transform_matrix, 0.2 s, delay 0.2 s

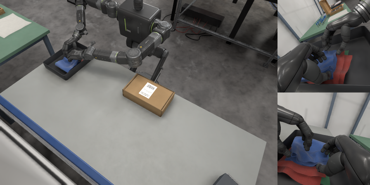R 452 -340 894, 53 30 -79, 84 -31 44, 35, tips 15 22 124, 21 72 125, 4 72 125, -13 72 122, -27 75 109. L 468 -264 901, -7 -39 -92, -34 87 -34, 35, tips 15 -22 124, 21 -72 125, 4 -72 125, -12 -73 122, -28 -74 109. Base. Camera 1081 671 1883, -51 -31 -80, -55 83 3
right matrix: 0.110 0.842 0.529 0.452 0.902 -0.308 0.303 -0.340 0.418 0.444 -0.793 0.894; gripper: 0.035; thumb: 0.015 0.022 0.124; index: 0.021 0.072 0.125; middle: 0.004 0.072 0.125; ring: -0.013 0.072 0.122; little: -0.027 0.075 0.109
left matrix: -0.936 -0.344 -0.071 0.468 -0.292 0.874 -0.388 -0.264 0.196 -0.343 -0.919 0.901; gripper: 0.035; thumb: 0.015 -0.022 0.124; index: 0.021 -0.072 0.125; middle: 0.004 -0.072 0.125; ring: -0.012 -0.073 0.122; little: -0.028 -0.074 0.109
base: 0.000 0.000 0.000

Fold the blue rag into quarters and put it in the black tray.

right matrix: 0.109 0.871 0.478 0.451 0.913 -0.278 0.298 -0.341 0.392 0.404 -0.826 0.895; index: 0.021 0.072 0.126; middle: 0.004 0.073 0.125
left matrix: -0.936 -0.345 -0.072 0.462 -0.292 0.874 -0.388 -0.264 0.196 -0.343 -0.919 0.902; thumb: 0.015 -0.021 0.124
